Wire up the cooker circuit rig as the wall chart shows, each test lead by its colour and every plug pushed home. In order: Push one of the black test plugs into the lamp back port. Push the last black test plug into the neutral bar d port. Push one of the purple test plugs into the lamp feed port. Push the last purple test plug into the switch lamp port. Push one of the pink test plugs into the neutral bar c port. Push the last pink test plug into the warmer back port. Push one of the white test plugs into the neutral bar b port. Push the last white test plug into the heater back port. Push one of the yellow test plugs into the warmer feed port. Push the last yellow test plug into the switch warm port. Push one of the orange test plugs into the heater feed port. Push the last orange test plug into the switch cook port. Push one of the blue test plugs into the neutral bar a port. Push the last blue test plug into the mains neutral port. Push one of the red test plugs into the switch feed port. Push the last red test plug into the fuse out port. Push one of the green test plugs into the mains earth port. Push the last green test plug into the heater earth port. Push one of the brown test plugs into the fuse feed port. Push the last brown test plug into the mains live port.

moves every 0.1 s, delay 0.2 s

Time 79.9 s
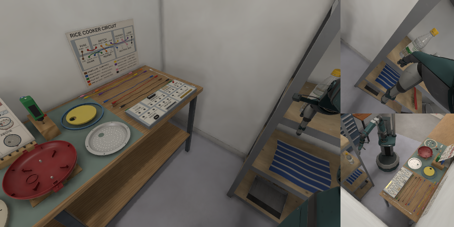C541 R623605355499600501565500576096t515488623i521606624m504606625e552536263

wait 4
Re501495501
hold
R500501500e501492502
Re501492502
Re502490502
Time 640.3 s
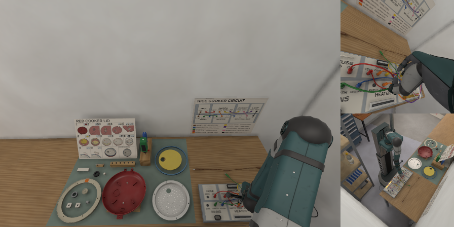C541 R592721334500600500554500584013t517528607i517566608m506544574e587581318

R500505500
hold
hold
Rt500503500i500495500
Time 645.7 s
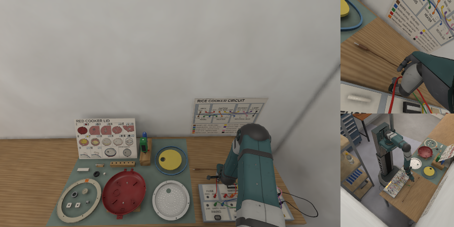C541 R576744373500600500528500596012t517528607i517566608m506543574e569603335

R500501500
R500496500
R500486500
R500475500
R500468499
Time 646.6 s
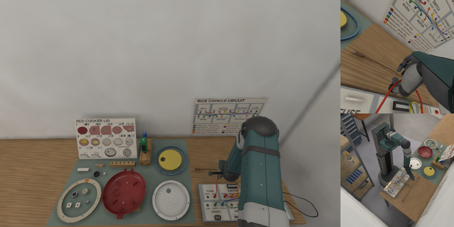C541 R578730373498600502533499594012t517528607i517566608m506543574e570591332

R523507492504516506500
R523508491504516506500
R523508491505516506500
R523508491505516506500
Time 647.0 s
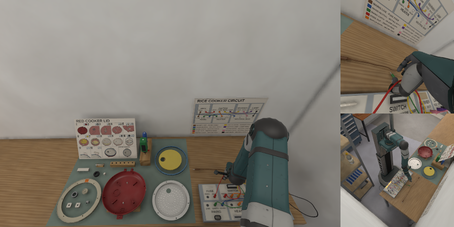C541 R586732370489599509554498584012t517528607i517566608m506543574e576593330

R523509491505516506500
R524508491505515506500
R523508490505515506500
R521507492505514505500
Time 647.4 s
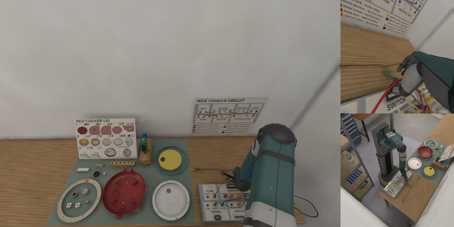C541 R595736366483597519572498570012t517528607i517566608m506543574e583598328

R516506493504511504500
R512504495502507503500
R507502497501504501500
hold
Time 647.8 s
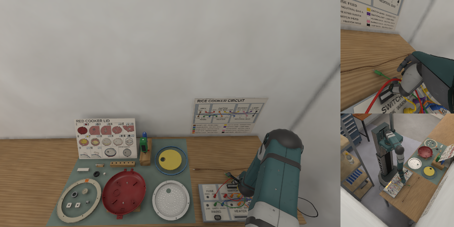C541 R602738364481594528582500557012t517528607i517566608m506543574e588601326

hold
R500500499500500500500
hold
R500500500
hold
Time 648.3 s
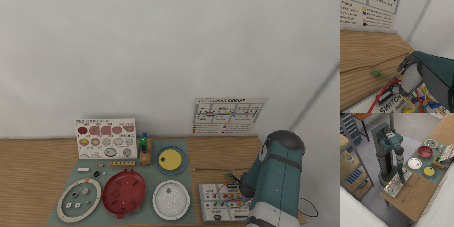C541 R603738364481594528583500556012t517528607i517566608m506543574e589602326

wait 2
R496507509500498500500
R492515519500496500500
R488521527500495500500
R487525530500494500500
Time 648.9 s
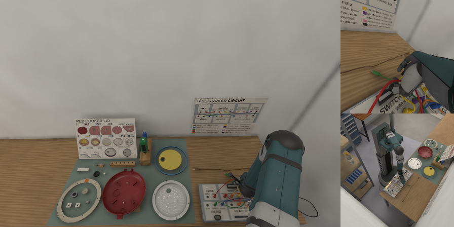C541 R602740366480594528582500558012t517528607i517566608m506543574e587605328

R488526526500495500500
R491525520500496500500
R495519511
R498513504
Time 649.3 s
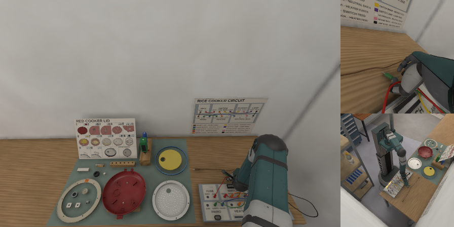C541 R597750377478594526577500564012t517528607i517566608m506543574e583616332

R500507500
hold
hold
Rt500505500i501495500
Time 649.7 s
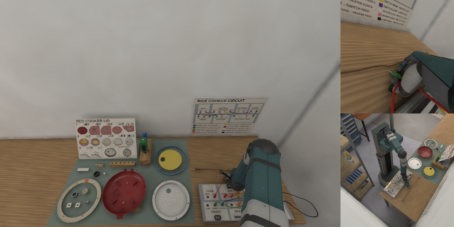C541 R596755379478594526576500565012t517528607i517566608m506543574e582620332

hold
Ri501495500
Ri500495500
Ri500495500
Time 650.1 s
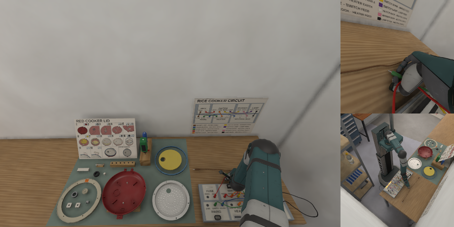C541 R596755379478594526576500565006t517532607i518562608m506543574e582620332

Rt500502500i500495500
Rt500503500i501494500
Rt500500499i500498499
Rt501502498i501497498m500500498
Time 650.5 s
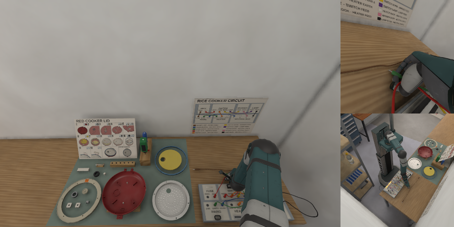C541 R596755379478594526576500565002t517533607i518557609m506543574e582620332

Rt501503498m500500497
Ri501497499m500500497
Rm500500497
hold
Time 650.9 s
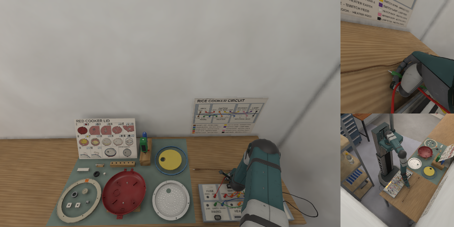C541 R596755379478594526576500565001t518534606i519557608m506543572e582620332

hold
Rm500500498
R500500501502503502500
R500500503505506504500
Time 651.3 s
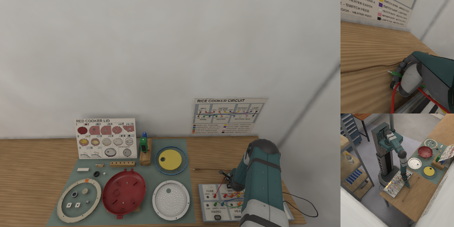C541 R596755379478594526576500565001t518534606i519557609m506543569e582620332

R500501505508509506500
R499502506510511507500
R499501507512512508500
R500501507513511508500
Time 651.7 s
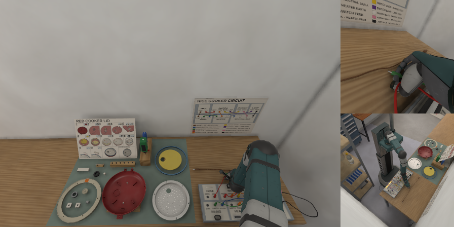C541 R596755381475589538583500555001t518534606i519557609m506543568e582623332

R500502507514510507500
R499502507513509506500
R500501506511506505500
R500501504507504503500
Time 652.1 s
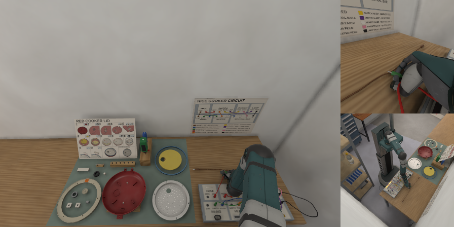C541 R595755385473577558591500542001t518534606i519557609m506543568e581629332

R500501502504502502500
hold
hold
Rt500504499i500495497
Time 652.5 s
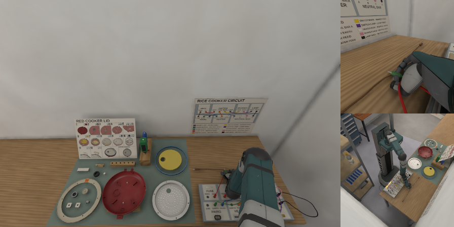C541 R595755386473572564592500539001t518534606i519557609m506543568e581632332

Rt501510495i502489493
R501501501t502517490i503483488m500501499
Rt503521488i503480486m500501497
Rm500500497
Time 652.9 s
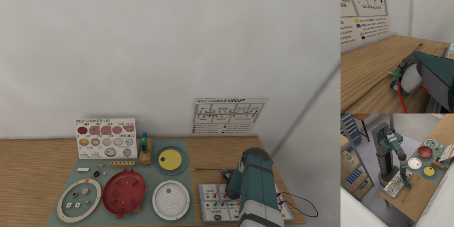C541 R595755386473572564592500539000t517535606i522555608m506544568e581632332

Rm500500497
Rt503521488i504481486m500501498
Rm500501498
hold
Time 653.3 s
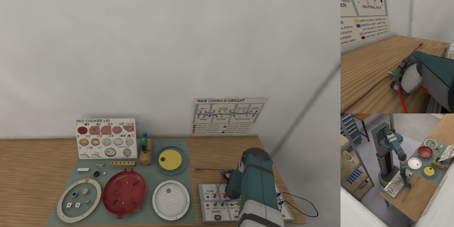C541 R595755386473572564592500539000t517535606i519555608m506544564e581632332

hold
hold
R500499500
R500491499499499498500
R500481497499497496500
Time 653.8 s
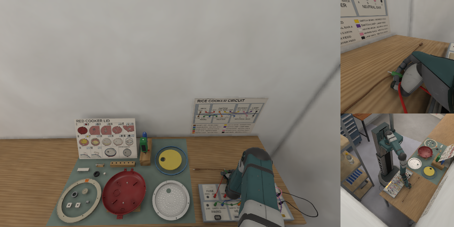C541 R595755386473572564592500539000t517535606i519555608m506545563e581632332

R499473492497494492500
R498469487495492488500
R497466485494490485500
R497466485494489485500
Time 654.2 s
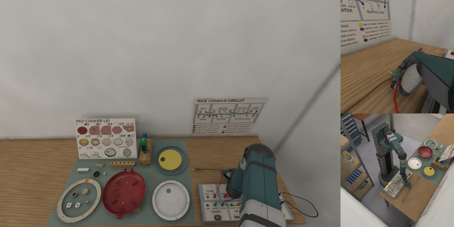C541 R595747383476576560590494544000t517535606i519555608m506545563e582621332

R497467485494489485500
R496467485494489485500
R496467485494489485500
R496467485494490485500
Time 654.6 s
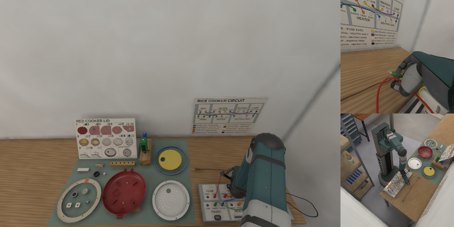C541 R595733376486585550579479558000t517535606i519555608m506545563e582606331

R497468485494490485500
R497468485494489485500
R496470485494489485500
R496472485494490485500
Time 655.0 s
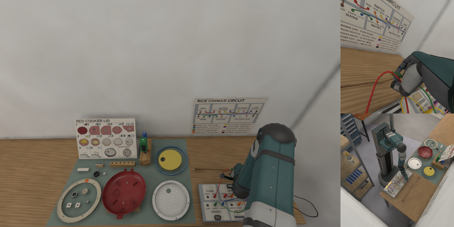C541 R594720369498591541563469571000t517535606i519555608m506545563e581591327

R496478485494490485500
R497485484494490485500
R497493484494490484500
R497498484494490484500
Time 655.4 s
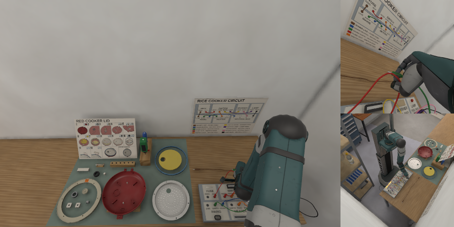C541 R593709363513593534544464582000t517535606i519555608m506545563e579582324

R496503484493490485500
R496506485493490485500
R496508484494490484500
R497508484494490484500
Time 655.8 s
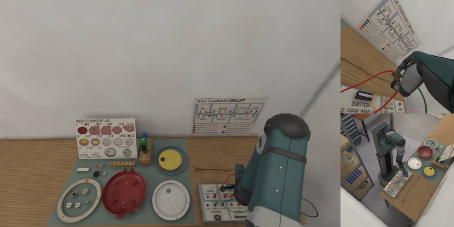C541 R593708356530591529523464591000t517535606i519555608m506545563e579583324

R497508484493490485500
R497508484493490485500
R497508483494490484500
R498508483494491484500
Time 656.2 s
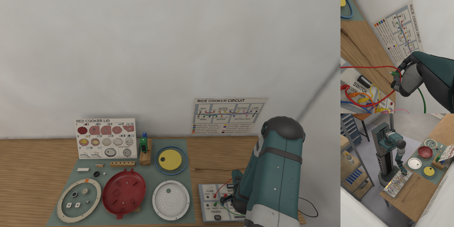C541 R592712349546585526501470595000t517535606i519555608m506545563e580588326

R498508483494491484500
R497508483494491484500
R497509483494491484500
R498510484493491484500
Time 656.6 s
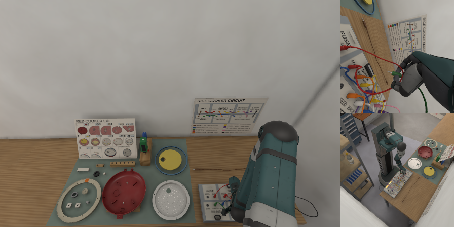C541 R591714342561575526482481596000t516535606i519555608m506545563e581596329

R498515484493491485500
R498522485494492486500
R499530490497495490500
R500534495
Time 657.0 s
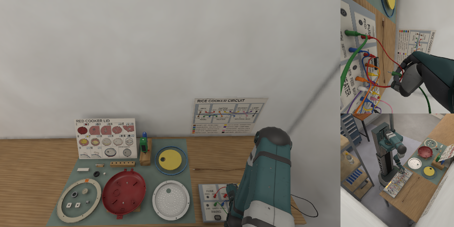C541 R590719335573562528467496594000t516535606i519555608m506545563e582608331

R500529498499500499500
R500520499
R499510500500500500500
hold
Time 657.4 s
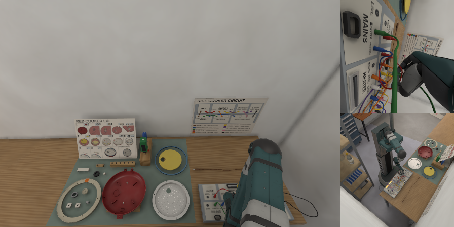C541 R591731333576558530464500593000t516535606i519555608m506545563e583622332

hold
R500500500
hold
hold
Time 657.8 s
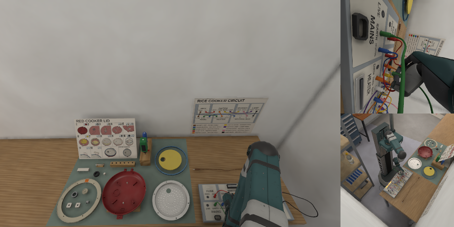C541 R590733333576558530464500593000t516535606i519555608m506545563e583623332

hold
R500506502500499499500
R500513503
R500516503501499498500
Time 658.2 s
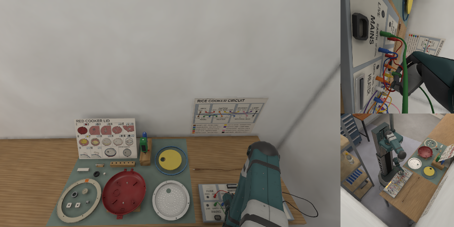C541 R590733333576558530464500593000t516535606i519555608m506545563e583624332

R500515503501499498500
R500511502501499498500
R499508502
R500506501
